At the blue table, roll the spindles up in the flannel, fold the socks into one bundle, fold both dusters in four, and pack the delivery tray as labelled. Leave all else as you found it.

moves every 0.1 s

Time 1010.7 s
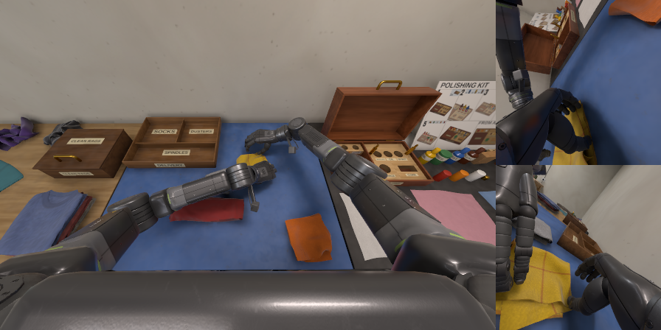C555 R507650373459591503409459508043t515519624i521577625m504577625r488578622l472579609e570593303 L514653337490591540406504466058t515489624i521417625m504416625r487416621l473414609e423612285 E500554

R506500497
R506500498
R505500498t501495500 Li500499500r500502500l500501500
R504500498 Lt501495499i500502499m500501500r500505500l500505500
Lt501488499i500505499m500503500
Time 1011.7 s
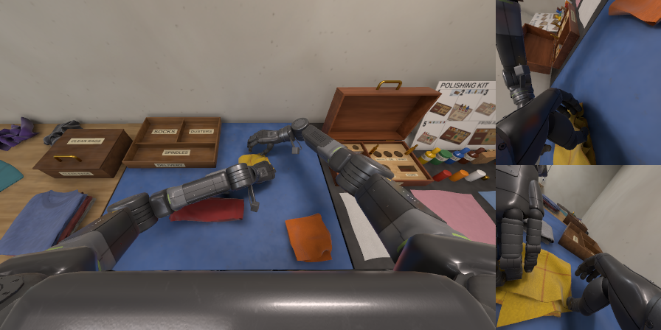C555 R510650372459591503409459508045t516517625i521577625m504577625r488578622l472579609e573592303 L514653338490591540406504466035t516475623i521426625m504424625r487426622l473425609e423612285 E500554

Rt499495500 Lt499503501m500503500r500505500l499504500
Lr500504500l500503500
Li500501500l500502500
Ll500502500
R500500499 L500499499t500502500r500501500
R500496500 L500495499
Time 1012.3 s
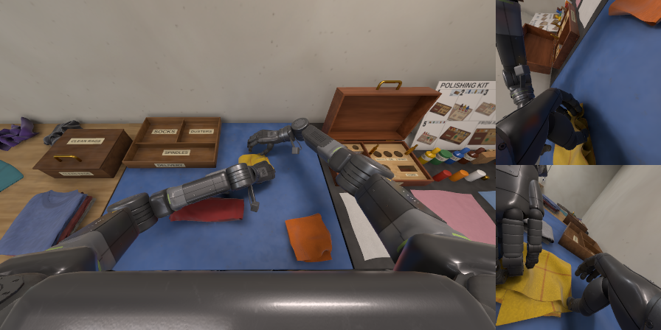C555 R510650372459591503409459508045t515517624i521577625m504577625r488578622l472579609e574592303 L514653337490591540406504466036t515477624i521427625m504427625r487432622l472430609e423612285 E500554

R500492500 L500491498
R499488500 L500487498
R500486500t500502500 L499486497499500499500t500506500i500495500m500494500r500490500l500489500
R503484500500502497500t500504500 L495485494497498497500t500511500i500490500m500489500r500486500l500485500
R507484499500503495500 L490483490495496494500r500486500
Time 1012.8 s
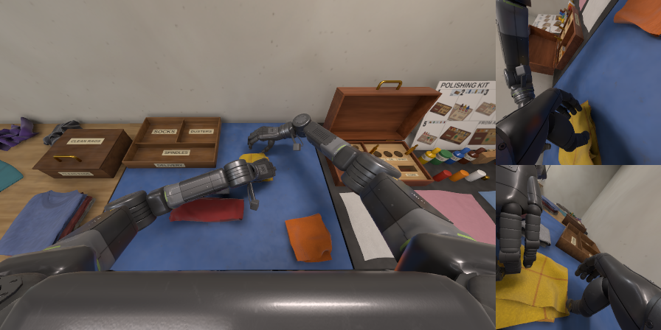C555 R510645372460592503409460508048t515514625i521577625m504577625r488578622l472579609e578590302 L514648336490592539406505465042t515481624i521425625m504424625r487428622l472425609e421611285 E500554

R513484498500504494500 L483483484493495493500i500494500r500492500l500493500e478497493
R520484497499504493500 L475481479493494492500r500496500e471496488
R526482497499504493500 L469480475493494492500
R527483498499503493500 L468481474494495493500
R518490498499502496500 L479488482496497496500
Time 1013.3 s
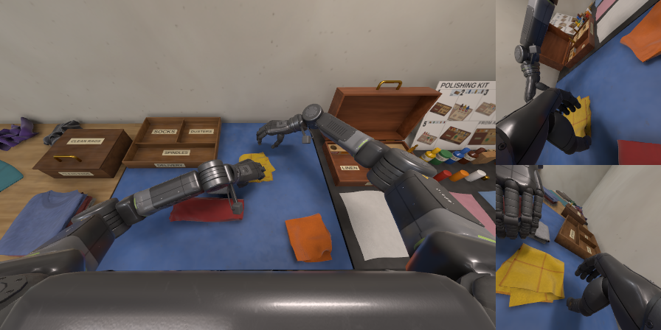C555 R522636372473596505405473516046t515516625i521577625m504577625r488578622l472579609e591584301 L501637325501596526412514454058t515490624i521417625m504416625r487416622l472414609e406609278 E500554

hold
hold
hold
hold
hold
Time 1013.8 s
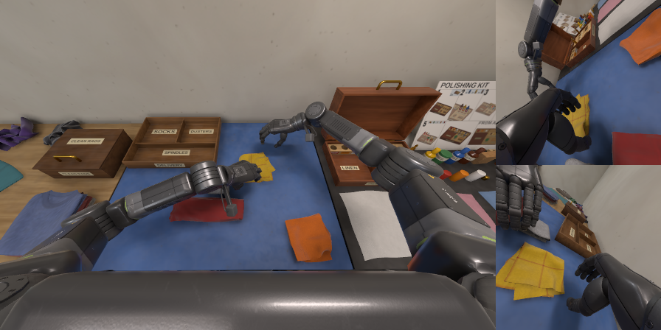C555 R524636372474596504405474517046t515516625i521577625m504577625r488578622l472579609e592583300 L499637323502597525413514453058t515490624i521417625m504416625r487416622l472414609e403608276 E500554

R501498495499507498500e512494496 L491495498499498499500
R502498491498514496500 L484492497498497498500
R502497489498516495500 L480491496498496498500
R501497489498516496500 L481491496498496499500
R501497489498516496500 L480492497498496499500
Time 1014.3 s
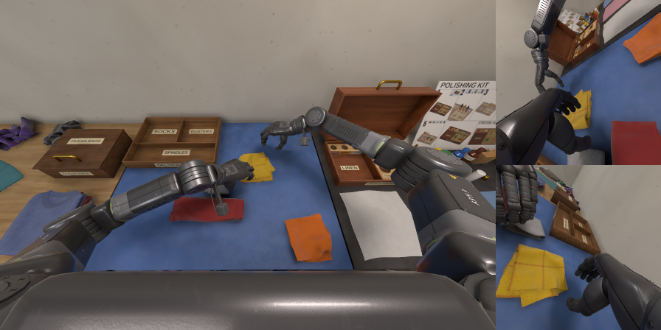C555 R525635368482598506410481538046t515516625i521577625m504577625r488578622l472579609e601579297 L491633322503597522416514448058t515490624i521417625m504416625r487416622l472414609e397605273 E500554

R501498489498516496500 L480492497497496498500
R500498489498516496500 L480493497497495499500
R500498489497517496500 L480492497498495499500
R501498489497517496500e506485500 L480492496498496499500
R501499489497516496500 L480493496498496498500
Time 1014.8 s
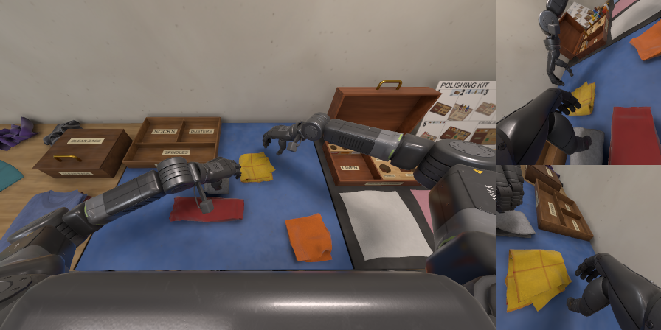C555 R526635364490599506422488562046t515516625i521577625m504577625r488578622l472579609e606571296 L482630321504598519420514442058t515490624i521417625m504416625r487416622l472414609e388600268 E500554

R500499489497516496500 L479494496498496498500
R500499490498517496500 L479493496498496499500
R500499490499518497500 L479493497498495499500
R500500489499519498500 L478493497498494499500
R500502487500520499500 L475493496499495499500
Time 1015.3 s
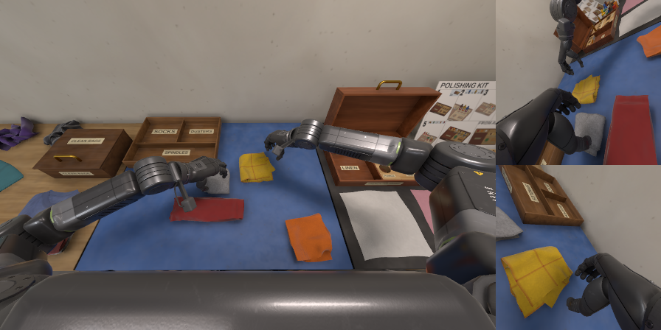C555 R526635357499600504447496585046t515516625i521577625m504577625r488578622l472579609e607573295 L469626319505599515427514434058t515490624i521417625m504416625r487416622l472414609e379593261 E500554

R500503487500520499500 L473493495499495499500
R500504487500519498500 L473493495499494498500
R500505487500519498500 L472493496499494498500
R500506487500520498500e490509504 L473494496498495499500
R500507488499520498500 L475494497498495499500
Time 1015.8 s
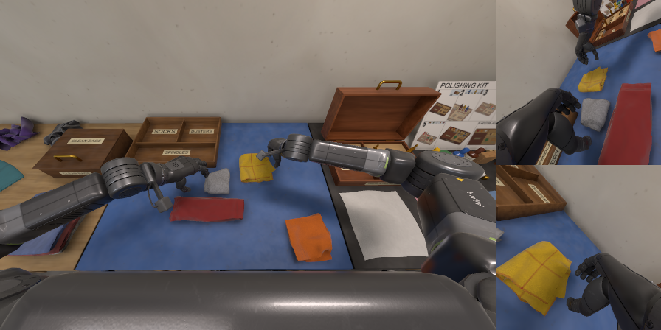C555 R527638352503600504477496597046t515516625i521577625m504577625r488578622l472579609e603579295 L456623317507599514433515427058t515490624i521417625m504416625r487416622l472414609e369579251 E500554

R500507489499519498500 L480494497499494499500
R500508490499519498500 L483495498499494499500
R500508493500519498500 L488497498498495499500
R500509495500518498500 L491498499498495499500
R501509496500511499500 L496498499499496499500
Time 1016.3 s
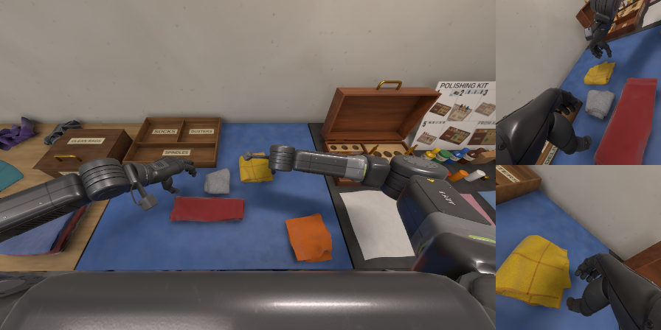C555 R527642347507600502513497599046t515516625i521577625m504577625r488577622l472579609e595586298 L447621316508599511441514420058t515490624i521417625m504416625r487416622l472414609e365569245 E500554

R501510496
R502512498 L502499500
R501513498
R501514498e498504499
R500514499e498503499
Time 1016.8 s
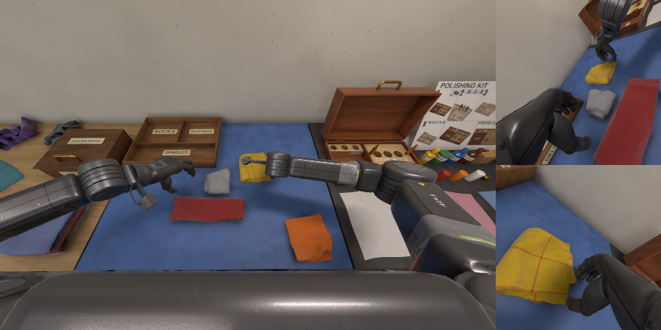C555 R527649345508600501519497598046t515516625i521577625m504577625r488578622l472579609e593589297 L446621316508599511443514419058t515490624i521417625m504416625r487416622l472414609e365569245 E500554

R500509500
hold
hold
hold
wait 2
R502499500 L502499500
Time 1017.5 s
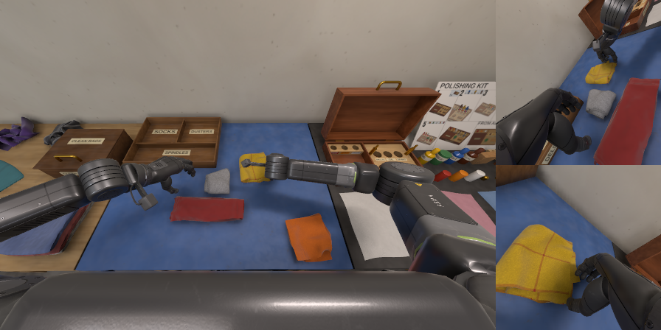C555 R527652345508600501519497598046t515516625i521577625m504577625r488578622l472579609e593590296 L446621316508599511443514419058t515490624i521417625m504416625r487416622l472414609e365569245 E500554

hold
hold
R501500500
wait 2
R501501500500501500500
R500502500499503501500
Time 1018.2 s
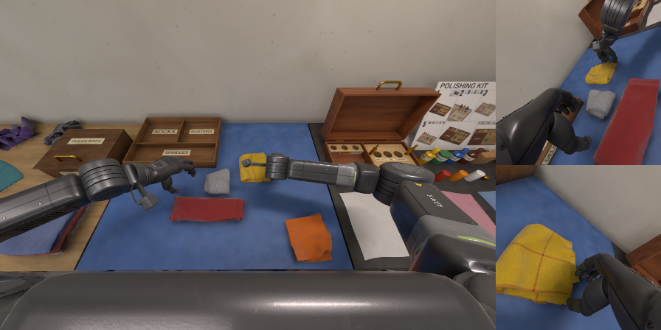C555 R527652346508600501520497598046t515516625i521577625m504577625r488578622l472579609e593590296 L446621316508599511443514419058t515490624i521417625m504416625r487416622l472414609e365570245 E500554

R500503500499503501500
R501503500500503500500
hold
R501501499t501501500
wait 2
R501502499t501506500i500495500m500495500r500494500l501494500
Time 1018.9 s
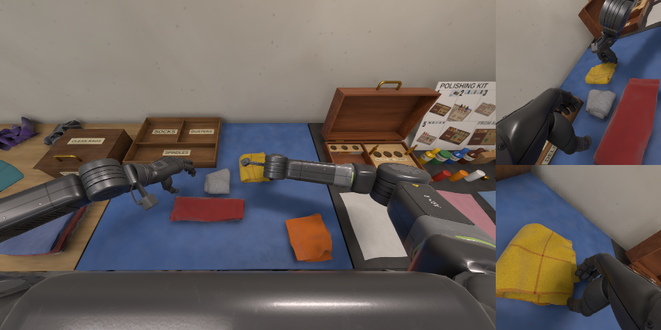C555 R527653346507600500524498597045t514517625i521577625m504577625r488578622l472579609e592591296 L446621316508599511443514419058t515490624i521417625m504416625r487416622l472414609e365570245 E500554

R501503499t501511500i500489500m500489500r500488500l501488500
R502503499500501500500t501512500i500488500m500488500r500487500l500487500
R502503499500504500500t501513500i500489500m500488500r500492500l500490500 L501500500
R502503499500505500500t501506500i500495500m500495500r500494499
R502503498500505500500t501506500i500496500m500496500
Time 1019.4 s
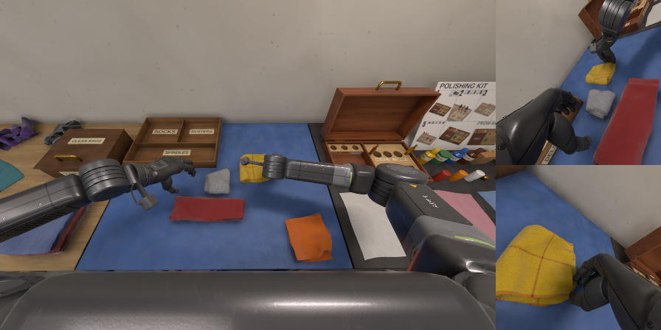C555 R526653345507600500527499596021t513527625i521564626m504563625r488564622l472565609e591592297 L446621316508599511443514419058t515490624i521417625m504416625r487416622l472414609e365570245 E500554

R502503497500505500500t502504499m500499500r500495500l500497500
R501503497501506499500t502511497i500493498m500497499r500494500l500494500
R501503496501506499500t503518494i500490497m500494498r500494500l500494500
R502502496500505500500t502515495m500495498
R502501496500505500500t501508498
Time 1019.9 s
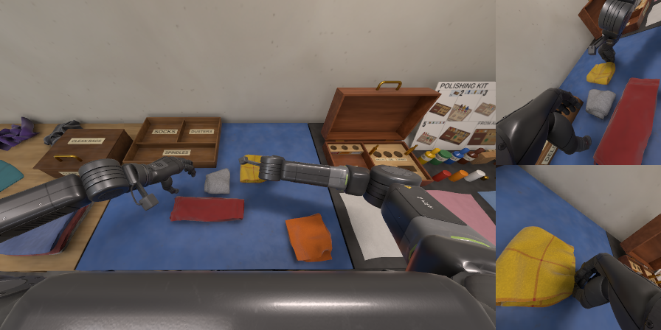C555 R527653344507600500537498593000t516542621i521556624m504557624r488556621l472558609e589594296 L446622316508599511443514419058t515490624i521417625m504416625r487416622l472414609e365570245 E500554

R501501495500505500500t501502500i500498500m500499500r500499500l500499500
R501501494500506500500t500500501i500499500r500499500l500499500
R501501494500505500500t500498501m500500501r500498500l500498500
R501501495500503500500t500497501i500499500l500498500
Rt500497501r500498500l500498500
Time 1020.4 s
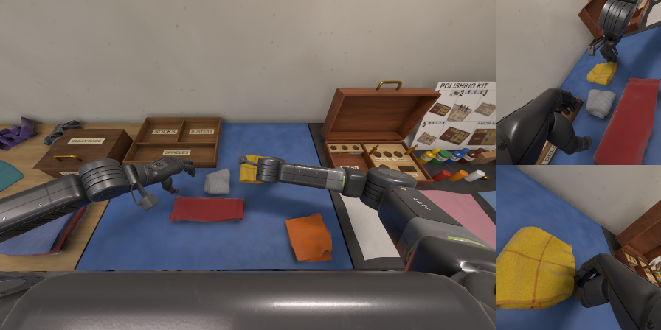C555 R527653342507600500545497589002t515540622i521556624m504557624r488554621l472556609e588596296 L446621316508599511443514419058t515490624i521417625m504416625r487416622l472414609e365570245 E500554

R501501499t500497501i500500501
Rt500497501i500501501
Rt500497501l500499500
Rr500499500
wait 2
Rt500495501i500504501m500503501r499505501l500504501
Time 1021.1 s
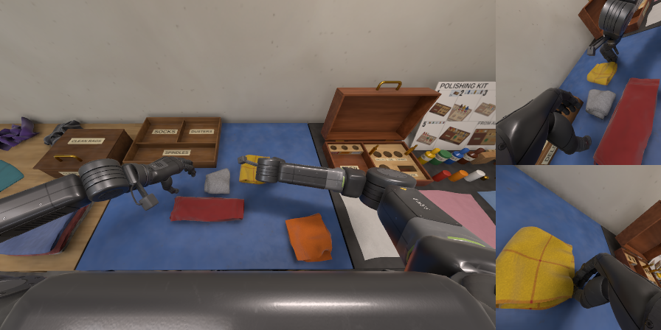C555 R527653341507600500545497589005t515537624i521556625m504557625r488552621l472554609e587596296 L446621316508599511443514419058t515490624i521417625m504416625r487416622l472414609e365570245 E500554

R501500499t500490501i500511501m500509501r499513501l499509501
R501499499t500487501i500515501m500512501r500518500l500517500
R502498500t500488500i500514500m500511500
R502497500t500491500i500510500r501509499l501508499
R502495500i500505500l501505500e501495503
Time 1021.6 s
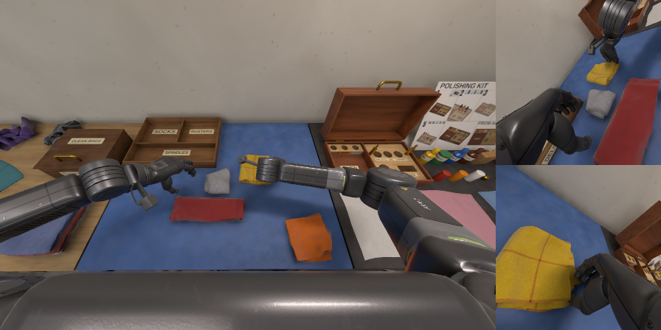C555 R527652341507600499545498589034t515522624i521572625m504571625r488571621l472571609e588595296 L446621316508599511443514419058t515490624i521417625m504416625r487416622l472414609e365570245 E500554

R503493500t500499500i500501500
R505492500500499500500t500501500i500498500
R507490499501495501500
R510487498501491502500
R515483498502489502500
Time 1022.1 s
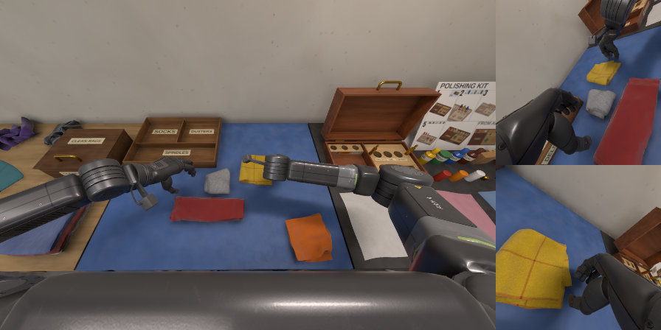C555 R530647341505600501537497593034t515522624i521571625m504571625r488572621l473573610e593592295 L446621316508599511443514419058t515490624i521417625m504416625r487416622l472414609e365570245 E500554

R519479498502488502500
R522475497502488502500
R523475496502489503500
R515484497
R506494499500498501500
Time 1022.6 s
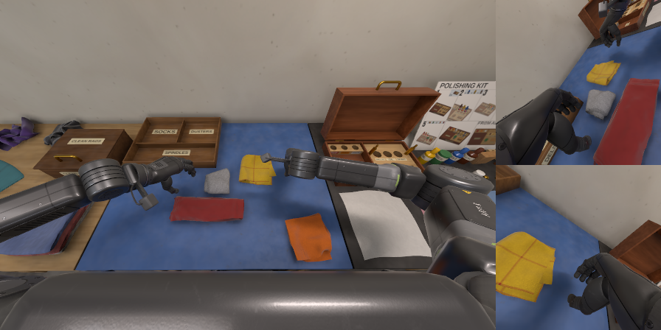C555 R539637340501600505521495598034t515522624i521571625m504571625r488572621l473573610e608583289 L446621316508599511443514419058t515490624i521417625m504416625r487416622l472414609e365570245 E500554

hold
hold
hold
hold
R509497491500492500500e514490491
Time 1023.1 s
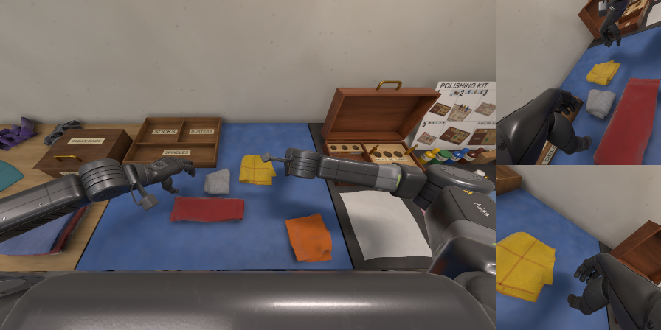C555 R539637340501600505519495598034t515522624i521571625m504571625r488572621l473573610e609583288 L446621316508599511443514419058t515490624i521417625m504416625r487416622l472414609e365570245 E500554

R517494482500484500500
R521493477500481500500
R519494477499481500500
R518495479499482500500
R517495480500481500500
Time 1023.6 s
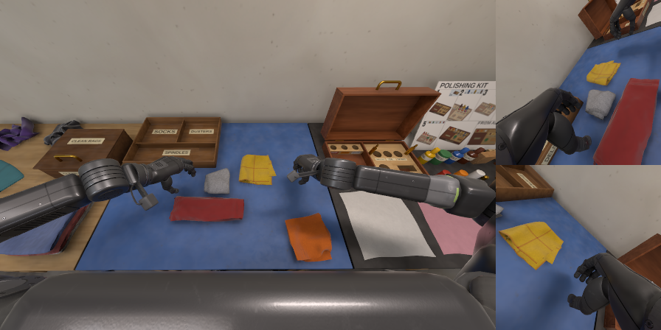C555 R549634329500600504485496599034t515522624i521571625m504571625r488572621l473573610e624574274 L446621316508599511443514419058t515490624i521417625m504416625r487416622l472414609e365570245 E500554

R515496480500481500500
R514496479499481500500
R512497479499482500500
R510498480499482501500
R509500480500482501500
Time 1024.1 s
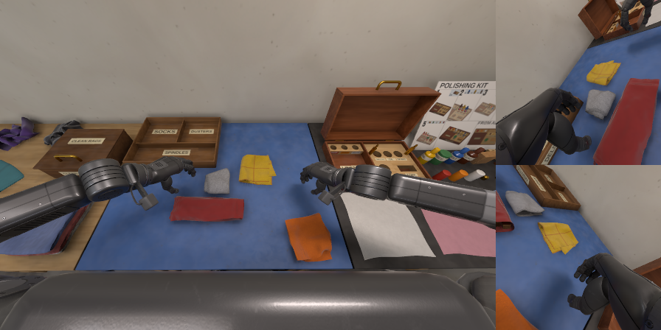C555 R555633318499600504455496589034t515522624i521571625m504571625r488572621l473573610e633564258 L446621316508599511443514419058t515490624i521417625m504416625r487416622l472414609e365570245 E500554

R509500480500482501500
R508500479501482502500
R507500480501483502500
R507501480501483502500
R507501481501482502500
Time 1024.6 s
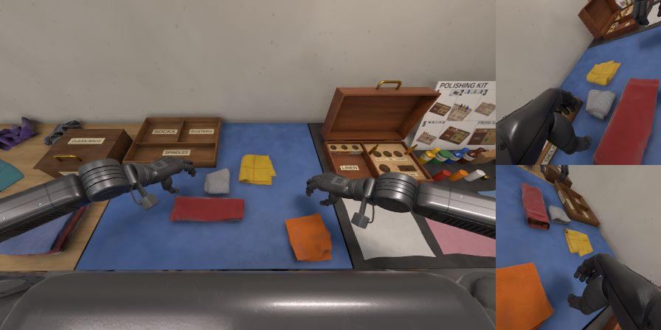C555 R559633307495600504429493570034t515522624i521571625m504571625r488572621l473573610e637557246 L446621316508599511443514419058t515490624i521417625m504416625r487416622l472414609e365570245 E500554

R507502481501482501500
R506502481501483501500
R505503481501483502500
R505503481501482502500
R504503481501482501500
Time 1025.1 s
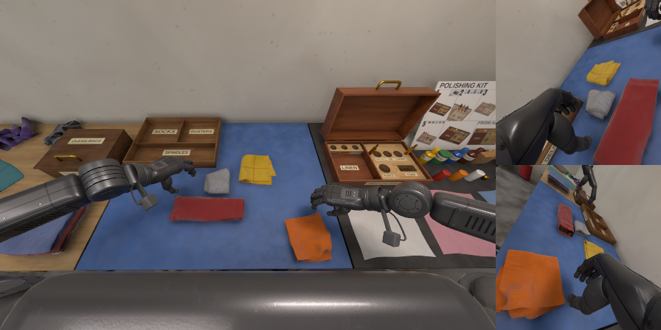C555 R562634296490599504410489541034t515522624i521571625m504571625r488572621l473573610e638553238 L446621316508599511443514419058t515490624i521417625m504416625r487416622l472414609e365570245 E500554

R503504481501482501500
R502505481501482502500
R501505483500483502500
R500502490500489501500
R500500497
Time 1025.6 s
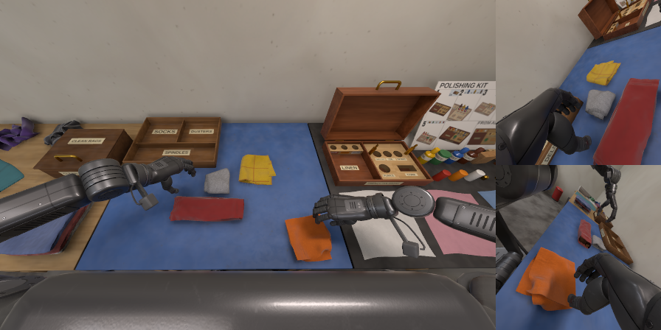C555 R563636288487599503402486517034t515522624i521571625m504571625r488572621l473573610e638553236 L446621316508599511443514419058t515490624i521417625m504416625r487416622l472414609e365570245 E500554

hold
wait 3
R499500502
R498500502
hold
hold
